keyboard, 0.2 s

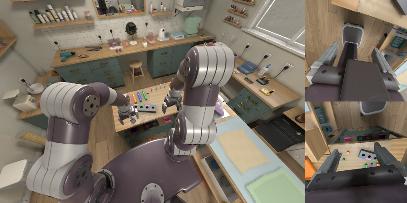R 124 585 369, 0 100 0, -91 0 -42, 94. L -153 635 309, 0 100 0, 91 0 42, 94. Base. Camera 933, 0 81 59, 100 0 0

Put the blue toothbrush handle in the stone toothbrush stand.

R> s2 L> s2 B 22 -23 -0.7
